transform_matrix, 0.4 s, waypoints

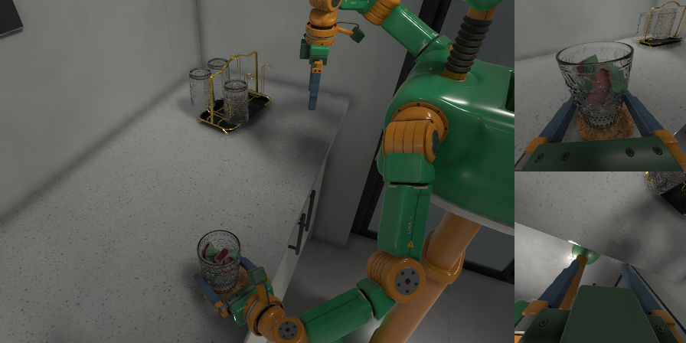R 334 -13 244, 0 -2 -100, 43 -90 2, 80. L 319 411 42, 90 -32 -30, -34 -94 2, 80. Camera 47 710 662, 39 -64 -66, -84 -54 2
right matrix: 0.901 0.434 0.001 0.334 0.434 -0.901 -0.018 -0.013 -0.007 0.017 -1.000 0.244; gripper: 0.080
left matrix: 0.286 -0.335 0.898 0.319 -0.086 -0.942 -0.324 0.411 0.954 0.016 -0.298 0.042; gripper: 0.080

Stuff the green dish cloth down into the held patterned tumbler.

right matrix: 0.901 0.434 0.002 0.334 0.434 -0.901 -0.020 -0.013 -0.007 0.019 -1.000 0.243
left matrix: 0.287 -0.335 0.897 0.272 -0.086 -0.942 -0.325 0.428 0.954 0.016 -0.299 0.044
